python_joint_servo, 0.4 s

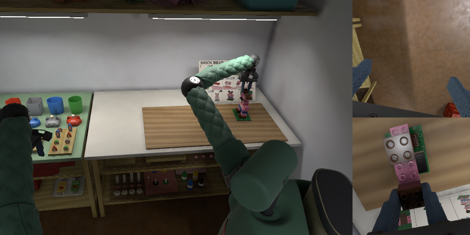R joints 113 49 73 80 -104 -92 -57, 66 -1075 187, 0 0 -100, 97 26 0, 30. L joints 113 15 -93 71 110 -99 57, 865 -51 326, 0 0 -100, 0 100 0, 110. Torso joints 452. Base. Camera 268 564 1071, 12 -81 -58, -98 -18 6
right.servo_j([1.964, 0.863, 1.276, 1.404, -1.814, -1.605, -1.002])
right.gripper.move(0.030)
left.servo_j([1.969, 0.265, -1.626, 1.248, 1.918, -1.733, 1.001])
left.gripper.move(0.110)
torso.move(0.452)
base.move(0.000, 0.000, 0.000)

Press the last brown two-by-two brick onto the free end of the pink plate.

right.servo_j([1.957, 0.864, 1.286, 1.406, -1.815, -1.600, -1.002])
right.gripper.move(0.021)
